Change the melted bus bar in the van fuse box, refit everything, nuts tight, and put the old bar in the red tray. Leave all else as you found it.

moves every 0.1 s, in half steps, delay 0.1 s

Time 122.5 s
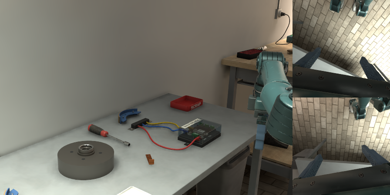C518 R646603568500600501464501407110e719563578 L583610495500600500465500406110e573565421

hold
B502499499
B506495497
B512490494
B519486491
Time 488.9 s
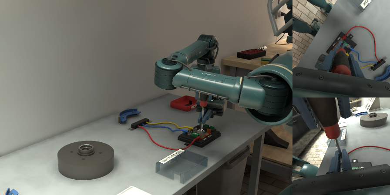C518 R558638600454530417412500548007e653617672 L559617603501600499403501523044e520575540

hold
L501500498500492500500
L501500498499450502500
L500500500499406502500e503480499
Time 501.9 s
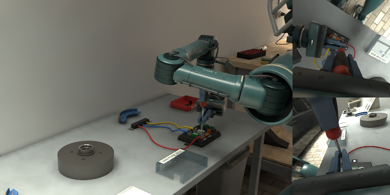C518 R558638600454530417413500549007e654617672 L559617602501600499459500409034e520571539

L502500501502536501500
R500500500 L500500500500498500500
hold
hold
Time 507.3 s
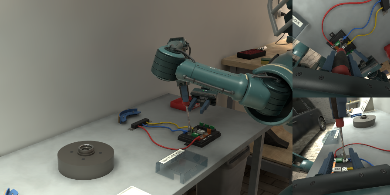C518 R554633620454530416412500548042e654615673 L542617604520597516502484599034e518563521

R495504491 L505500504
R490506483 L508498506501512503500
R486508476 L512496507501524507500
R486510472 L514496513492498508500
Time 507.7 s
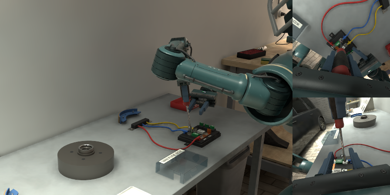C518 R553634617454530416412500548042e653616672 L543617605518597514508484598034e519563523

R484512471 L517496516485460504500
R484512471 L521496518487482510500e518470543
R486510472500500500482 L522498514494528515500
R490508478 L522498514492516514500
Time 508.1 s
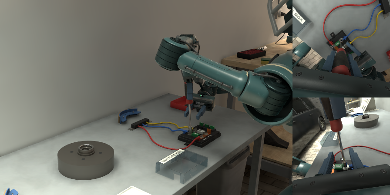C518 R549637611454530416412500548040e649617671 L546616608509599506502494600034e522558531

R491506485 L520498515488476512500
L512500512492478508500
R499500497500500500484 L505500504497504501500
L500500500501514498500
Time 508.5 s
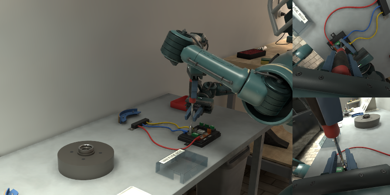C518 R548638608454530416412500548019e646618669 L550616611500600499498501600034e526554540

R500500500
hold
R500500500500500500497
L500500500501500498500
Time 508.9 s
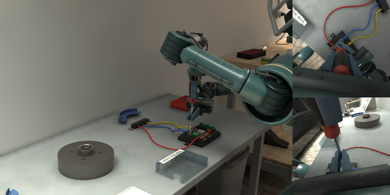C518 R548638608454530416412500548006e646618669 L550616610500600499503501600034e526554540

hold
hold
R502500501500502500508 L501500498501522498500
L501500498501550498500
L501500498501578498500
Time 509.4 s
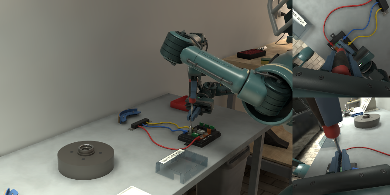C518 R548638608453530417413500549006e646618670 L549616610500600499510501600034e526555540

R500500500500498500500 L501500498501600498500
R500500500 L501500498501608498500
L500498500501610498500
L500498500503610499500e496514500
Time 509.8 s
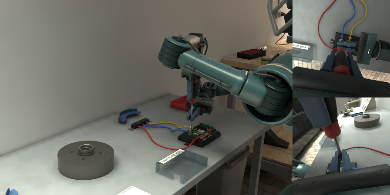C518 R548638608454530417412500548007e646618670 L549617610500600500571500570034e524559540

L500500500503608499500
L500500500503610499500
L500500500503610499500
L500500500503610499500
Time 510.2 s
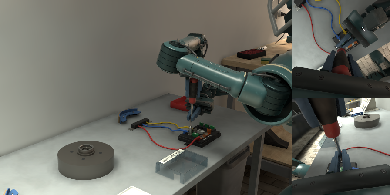C518 R548638608454530417412500548007e646618670 L549617610500600500600500494034e523563540

L499498502503610499500
L499498502501610498500e497512501
L499500502503610499500
L501500503503610499500
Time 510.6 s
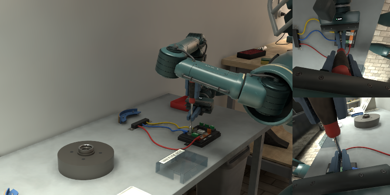C518 R548638608454530417412500548007e646618670 L549617610501600500563499422034e522566540

L501500503503610499500
L501500503503610499500e500506504
L501498503503610499500
L501498503503610499500
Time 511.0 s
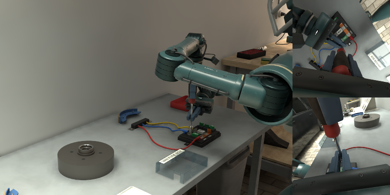C518 R548638608454530417413500548007e646618670 L549617610501600500485500401034e521569541

L501500503503610499500
L501500503503610499500
L501500503503612499500
L501500503501610498500
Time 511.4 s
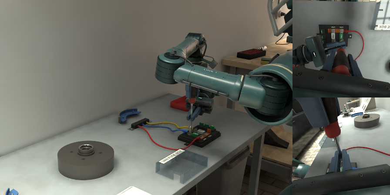C518 R548638608454530417413500549007e646618670 L549617610501600499417501445034e521572541

L501500503501602498513
L502500501502564501500
L503500499500524500500
L500500500
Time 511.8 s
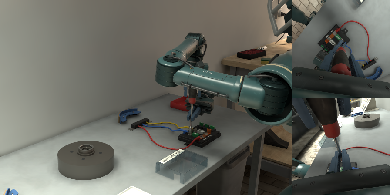C518 R548638608454530417412500548007e646618670 L549617611501600499401501510046e521574542

L500500500500492500500
L500500500500450500500e500490496
L500500500500406500500
L500500500500388500500
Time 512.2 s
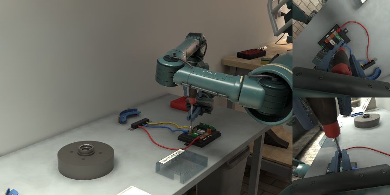C518 R548638608454530417412500548007e646618670 L549617611501600499400501496047e521573542

L500500500500384500500
L499500497499384502500
L499500497498384499500e502484496
L500500500500382500500
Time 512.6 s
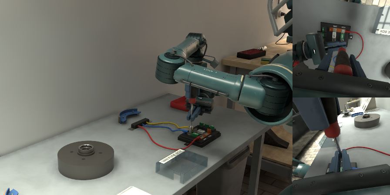C518 R548638608454530417412500548007e646618670 L549617611501600500438500422047e521571542

L500500500500382500500
L500500500498384499500
L500500500498382499500
L502500501500384500500e503482497
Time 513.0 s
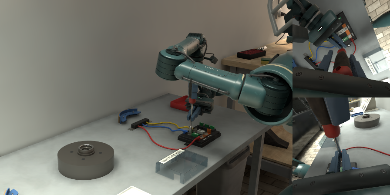C518 R548638608454530417412500548007e646618670 L549617611501600499522499403047e522568541

L501500498500384500500
L499500497500384500500
L500500500498382499500
L500500500498384499500
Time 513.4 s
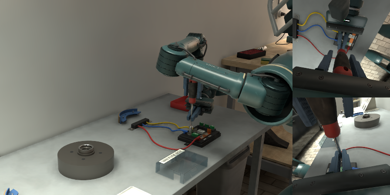C518 R548638608454530417412500548007e646618670 L549617610501600500590499456047e522565540

L500500500499386502500e505478498
L501500498499384502500
L500500500500382500500
L500502500498384499500
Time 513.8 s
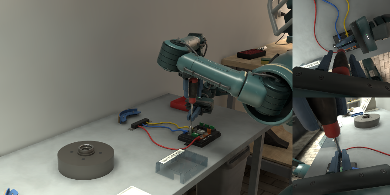C518 R548638608454530417412500548007e646618670 L549617610500600500591500541047e523560540

L500500500498382499500e509476500
L500498500500384500500
L501498498500384500500
L501500498498384499500
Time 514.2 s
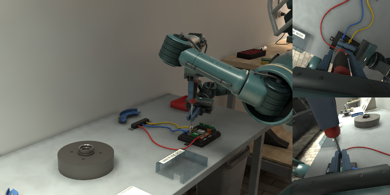C518 R548638608454530417412500548007e646618669 L549617610501600500526500597047e525556540

L500502500498384499500
L500500500499384502500
L500500500499392502460e515472500
L500500500500432500460
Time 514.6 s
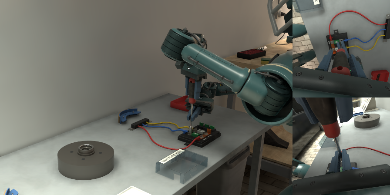C518 R548638608454530417412500548007e646618670 L549617610501600500441501581047e527552539

L500500500500474500460
L498500499500498500465
hold
hold
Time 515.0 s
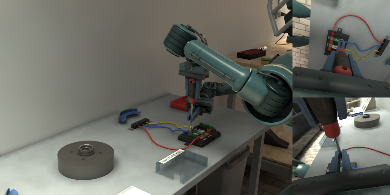C518 R548638608454530417412500548007e646619670 L549617610501600500420500560033e528549539

L500500500
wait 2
L500500500498522499500
L502500501498550499500
L502500501500580500500
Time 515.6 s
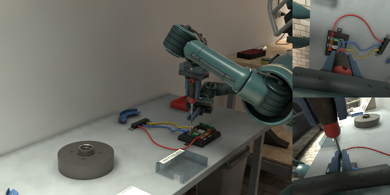C518 R548638608454530417413500548007e646619670 L549617610501600500424501565033e528550539

L503500499500600500500
L501500498501608498500
L501500498501610498500
L500500500500612500500
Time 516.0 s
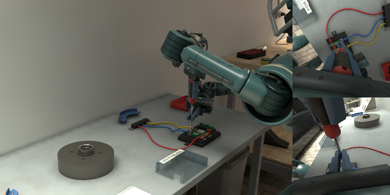C518 R548638608454530417413500548007e646619670 L549617610501600500484501599033e526554540

L500500500500612500500e494516504
L500500500500610500500
L501500498500614500500
L501500498500612500500
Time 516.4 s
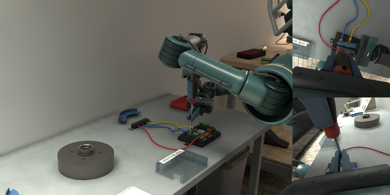C518 R548638608454530417412500548007e646618669 L549617610500600499563500577033e524559540

L498500499501610498500
L498500499501612498500e495516498
L498500499500612500500
L500500500502612501500
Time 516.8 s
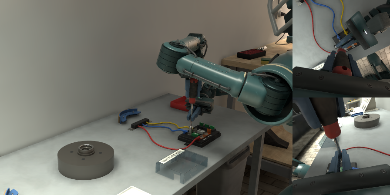C518 R548638608454530417412500548007e646618669 L549617610501600499600499504033e523563540

L500500500500612500500
L499500502500612500500
L499500502501612498500e496512498
L499500502503612499500
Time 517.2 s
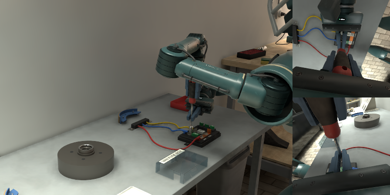C518 R548638608454530417412500548007e646618670 L549617610500600499569499427033e522567541

L500500500503612499500
L499500502503612499500
L499500502503612499500
L501500503502612501500e499506502
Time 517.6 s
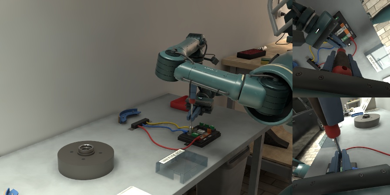C518 R548638608454530417412500548007e646618670 L549617610501600500491500400033e521570541

L501500503502612501500
L501500503501612498500
L501500503501612498500
L502500501503612499500
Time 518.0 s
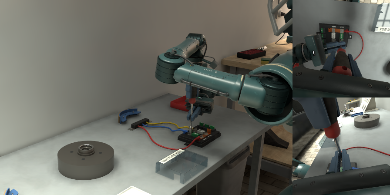C518 R548638608454530417413500549007e646618669 L549617610501600499420500440033e521572542

L502500501503604499514
L502500501501566498500
hold
L500500500
